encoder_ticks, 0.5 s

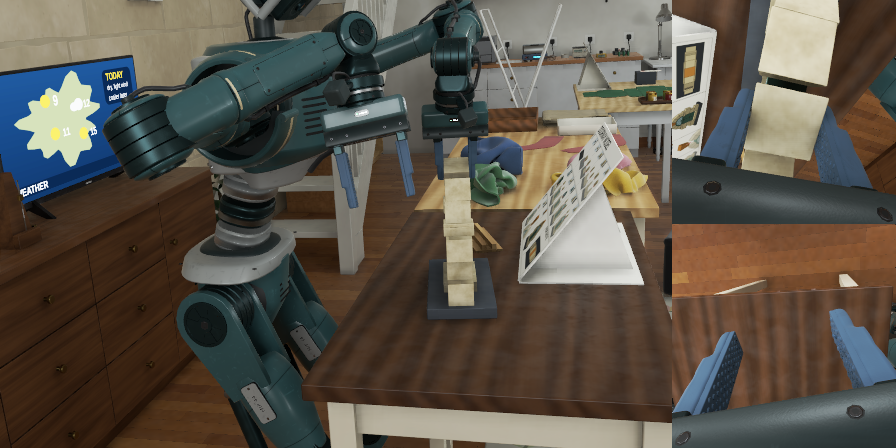R joints 117 89 -92 138 -87 107 -50, 304 -365 290, 19 -19 -96, -98 -14 -17, 66. L joints 108 9 -99 101 108 -94 7, 360 11 240, -3 24 -97, -99 -13 0, 43. Torso joints 415. Base. Camera 522 -1350 522, -27 93 -26, 96 26 -7
3383,3065,996,3620,1059,3266,1475,66,3281,2150,918,3200,3282,973,2128,43,415,0,0,2048

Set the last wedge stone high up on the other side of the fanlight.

3383,3065,996,3620,1058,3266,1475,66,3272,2149,911,3203,3272,981,2131,35,415,0,0,2048
